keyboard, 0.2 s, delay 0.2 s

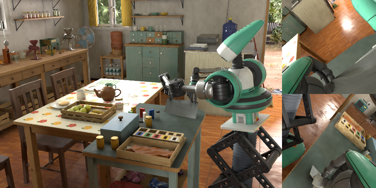R 371 684 2028, -1 100 1, -34 0 -94, 0, tips 17 42 122, 25 53 126, 3 46 123, -10 43 56, -22 42 51. L 205 686 2091, 1 100 0, -36 0 -93, 0, tips 18 -47 121, 24 -62 125, 6 -61 125, -10 -43 56, -22 -42 51. Base. Camera 1594, -1 29 96, 100 2 0

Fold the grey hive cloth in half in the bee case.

R> d3 r24 s12 e1 L> d4 r24 s8 e1
